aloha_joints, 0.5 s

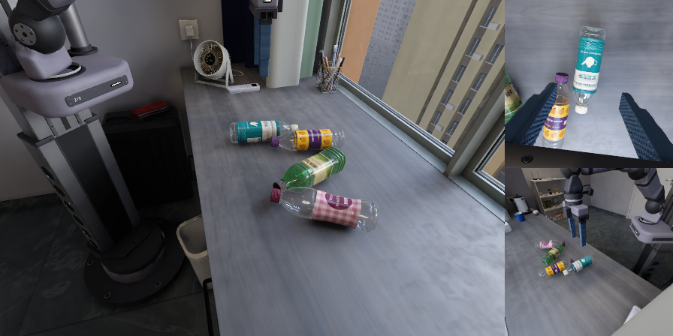R joints -30 45 50 0 85 -7, 530 269 989, 1 0 -100, -60 80 0, 82. Torso joints 753. Camera 860 -346 1219, -38 67 -64, 86 50 1
[-0.519, 0.785, 0.873, 0.000, 1.477, -0.128, 0.64, 0.753]

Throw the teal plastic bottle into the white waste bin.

[-0.519, 0.788, 0.853, 0.000, 1.495, -0.128, 0.64, 0.704]
